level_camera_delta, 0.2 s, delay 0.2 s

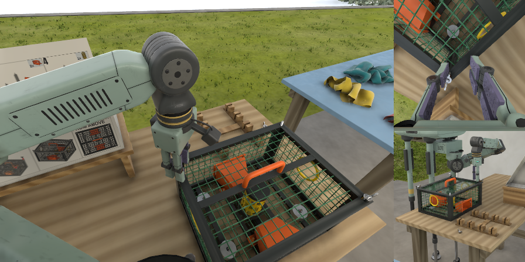R -40 362 262, 0 100 1, -39 1 -92, 38. Base. Head -24 44. Camera 551, 0 69 72, 100 0 0

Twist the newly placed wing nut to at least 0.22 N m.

R458500499499485499499 B500500500 E499500
